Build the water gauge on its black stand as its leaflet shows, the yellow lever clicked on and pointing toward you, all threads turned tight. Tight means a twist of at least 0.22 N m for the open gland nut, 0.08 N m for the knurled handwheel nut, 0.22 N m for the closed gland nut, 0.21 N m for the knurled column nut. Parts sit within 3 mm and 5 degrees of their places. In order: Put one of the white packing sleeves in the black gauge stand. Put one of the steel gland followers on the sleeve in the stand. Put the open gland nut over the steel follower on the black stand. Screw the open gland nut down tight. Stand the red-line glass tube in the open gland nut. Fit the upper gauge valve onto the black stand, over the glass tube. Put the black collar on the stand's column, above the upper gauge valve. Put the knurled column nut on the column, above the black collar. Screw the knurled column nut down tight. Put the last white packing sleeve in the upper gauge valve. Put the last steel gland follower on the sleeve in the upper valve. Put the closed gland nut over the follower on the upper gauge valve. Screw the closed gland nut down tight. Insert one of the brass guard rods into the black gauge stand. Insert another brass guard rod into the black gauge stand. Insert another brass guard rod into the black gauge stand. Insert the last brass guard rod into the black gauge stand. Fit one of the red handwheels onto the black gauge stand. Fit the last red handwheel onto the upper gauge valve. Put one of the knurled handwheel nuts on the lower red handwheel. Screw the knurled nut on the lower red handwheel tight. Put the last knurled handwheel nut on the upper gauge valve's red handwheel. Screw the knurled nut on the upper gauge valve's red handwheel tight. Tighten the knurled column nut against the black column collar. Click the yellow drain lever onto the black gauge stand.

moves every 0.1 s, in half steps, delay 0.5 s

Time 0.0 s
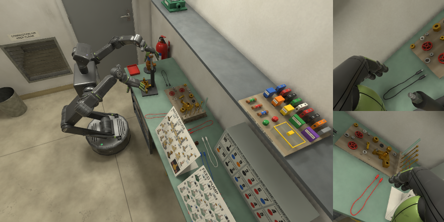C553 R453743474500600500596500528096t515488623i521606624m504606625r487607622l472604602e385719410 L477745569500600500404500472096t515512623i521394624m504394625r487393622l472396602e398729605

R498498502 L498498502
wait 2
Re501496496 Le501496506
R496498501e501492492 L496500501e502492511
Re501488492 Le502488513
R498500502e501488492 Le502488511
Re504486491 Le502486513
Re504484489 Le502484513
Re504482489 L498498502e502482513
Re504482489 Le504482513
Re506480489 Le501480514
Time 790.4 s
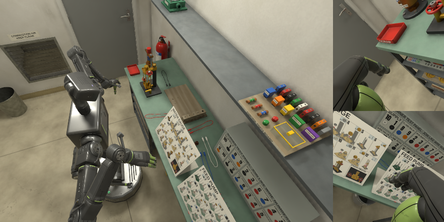C553 R480731332500600500598500521096t515488623i521606624m504606625r487607622l472604602e426716264 L400799531503599516484516403096t515512623i523399626m506394625r490459566l479461559e349696511

L588462498493510502500
L575436497493512502500
L561418498493514502500
L551410497492516501500
L545408497490516502500
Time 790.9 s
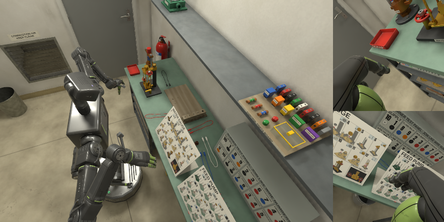C553 R480731332500600500598500521096t515488623i521606624m504606625r487607622l472604602e426716264 L414799530503599514480514403096t515512623i523399626m506394625r490459566l479461559e354703517

L544408499492514503500
L545408500492514503500
L547414499492514503500
L537430498493512502500e511516512
L525452498496508502500
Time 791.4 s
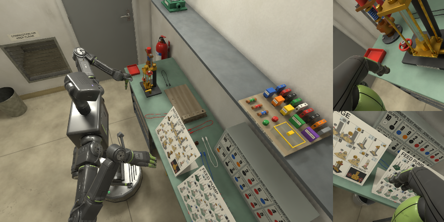C553 R480731332500600500598500521096t515488623i521606624m504606625r487607622l472604602e426716264 L431777529502600507467507406096t515512623i523399626m506394625r490459566l479461559e352700515

L511476499497504500500
L503492500
hold
hold
hold
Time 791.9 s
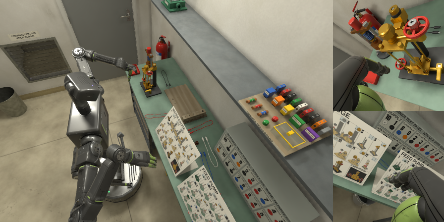C553 R480731332500600500598500521096t515488623i521606624m504606625r487607622l472604602e426716264 L441757529500600501457500410096t515512623i523399626m506394625r490459566l479461559e354702516

hold
hold
hold
hold
hold
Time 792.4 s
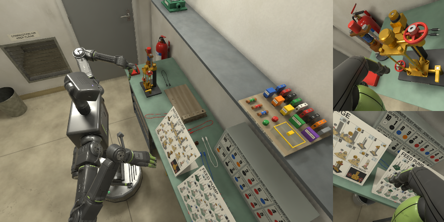C553 R480731332500600500598500521096t515488623i521606624m504606625r487607622l472604602e426716264 L441756529500600500456500410096t515512623i523399626m506394625r490459566l479461559e354703517

hold
hold
hold
hold
hold
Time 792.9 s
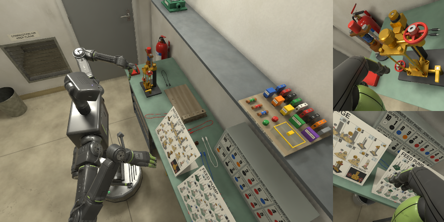C553 R480731332500600500598500521096t515488623i521606624m504606625r487607622l472604602e426716264 L441756529500600500456500410096t515512623i523399626m506394625r490459566l479461559e354702517

done
